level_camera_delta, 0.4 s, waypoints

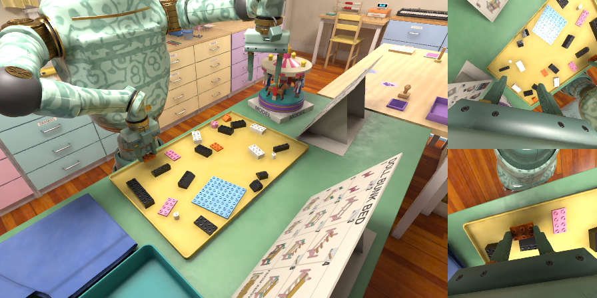R -278 540 655, 0 100 1, 71 -1 70, 44. L 109 268 671, -1 100 0, -98 0 19, 63. Base. Camera 598, -1 62 78, 100 1 0

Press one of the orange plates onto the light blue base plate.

R501501499500498500491 L502502498500500500500 B532500500
